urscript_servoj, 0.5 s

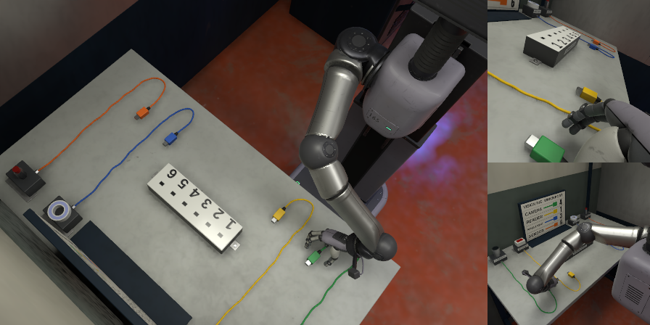R joints 87 -15 60 75 79 102 17, 436 88 34, 42 -5 -91, -11 -99 0, 57, tips 13 4 104, 20 72 105, 5 75 105, -8 34 56. Torso joints 803. Base. Camera 812 52 1281, -33 -22 -92, -66 75 6
servoj([1.5132, -0.2578, 1.0557, 1.3175, 1.3706, 1.7861, 0.3029])
rq_move(75)
set_thumb([0.013, 0.004, 0.104])
set_index([0.020, 0.072, 0.105])
set_middle([0.005, 0.075, 0.105])
set_ring([-0.008, 0.034, 0.056])
set_torso([0.803])
set_base([0.000, 0.000, 0.0000])

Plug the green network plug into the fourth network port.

servoj([1.4750, -0.2730, 1.0243, 1.2632, 1.3482, 1.7541, 0.2861])
rq_move(132)
set_thumb([0.013, 0.017, 0.104])
set_index([0.020, 0.064, 0.105])
set_middle([0.005, 0.065, 0.105])
set_ring([-0.008, 0.034, 0.055])
set_base([0.000, 0.000, -0.0001])
